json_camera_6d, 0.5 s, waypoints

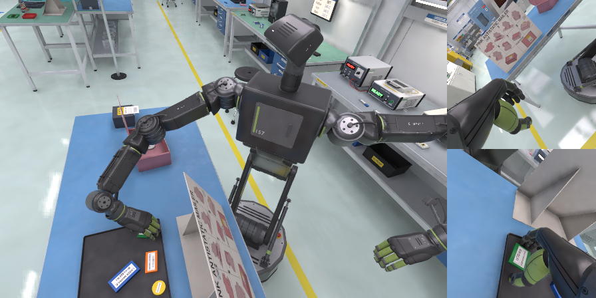R -297 302 880, -7 73 68, 100 5 4, 69, tips 15 5 124, 21 88 126, 4 88 125, -12 90 122, -28 91 108. L 509 333 726, -8 74 67, 100 3 9, 40, tips 15 -19 125, 21 -74 125, 4 -75 125, -12 -75 121, -28 -77 109. Base. Camera 855, 8 -73 -67
{"right": {"position": [-0.297, 0.302, 0.880], "rotation": [0.003, -0.679, 0.734, 0.998, 0.052, 0.045], "gripper": 0.069, "thumb": [0.015, 0.005, 0.124], "index": [0.021, 0.088, 0.126], "middle": [0.004, 0.088, 0.125], "ring": [-0.012, 0.090, 0.122], "little": [-0.028, 0.091, 0.108]}, "left": {"position": [0.509, 0.333, 0.726], "rotation": [-0.046, -0.670, 0.741, 0.995, 0.031, 0.091], "gripper": 0.040, "thumb": [0.015, -0.019, 0.125], "index": [0.021, -0.074, 0.125], "middle": [0.004, -0.075, 0.125], "ring": [-0.012, -0.075, 0.121], "little": [-0.028, -0.077, 0.109]}, "base": [0.000, 0.000, 0.000]}

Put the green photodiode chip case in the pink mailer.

{"right": {"position": [-0.297, 0.303, 0.881], "rotation": [0.010, -0.678, 0.735, 0.997, 0.061, 0.042], "gripper": 0.056, "thumb": [0.015, 0.011, 0.125], "index": [0.021, 0.081, 0.126], "middle": [0.004, 0.081, 0.125], "ring": [-0.012, 0.082, 0.122], "little": [-0.027, 0.079, 0.109]}, "left": {"position": [0.508, 0.333, 0.726], "rotation": [-0.036, -0.666, 0.745, 0.996, 0.038, 0.083], "gripper": 0.039, "thumb": [0.015, -0.019, 0.125], "index": [0.021, -0.073, 0.126], "middle": [0.004, -0.075, 0.125], "ring": [-0.012, -0.075, 0.121], "little": [-0.027, -0.077, 0.109]}, "base": [0.000, 0.000, 0.000]}
